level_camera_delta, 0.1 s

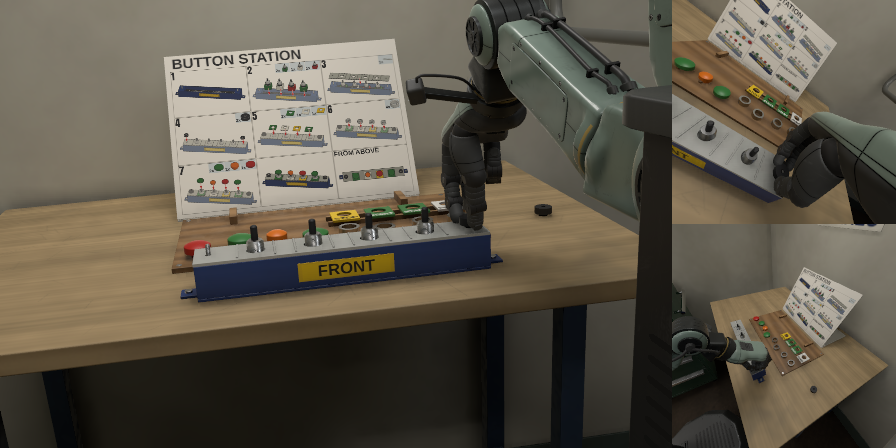R 150 269 895, 0 100 0, -4 0 100, 14, tips 14 38 148, 31 69 149, 8 73 150, -13 52 68. Base. Camera 331, -2 29 96, 100 7 0

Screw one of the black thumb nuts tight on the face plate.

R502499500500500500486t510525492i497490496m499485493r500499500 B500500500
